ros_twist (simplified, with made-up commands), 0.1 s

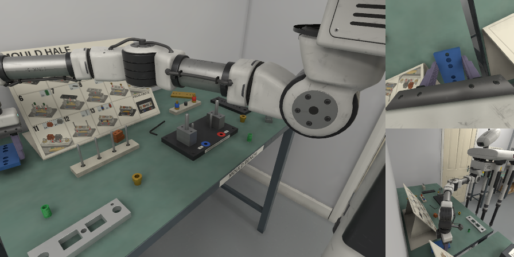R 794 404 39, -1 0 -100, 17 99 0, 56. Base. Camera 137 403 418, 60 -62 -51, -70 -71 4

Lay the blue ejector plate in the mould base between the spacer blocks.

twist: {linear: {x: -0.002, y: -0.001, z: 0.229}, angular: {x: 0.00, y: 0.00, z: 0.00}}
gripper: {position: 0.046}
cmd_vel: {linear: {x: 0.000, y: 0.000}, angular: {z: 0.00}}
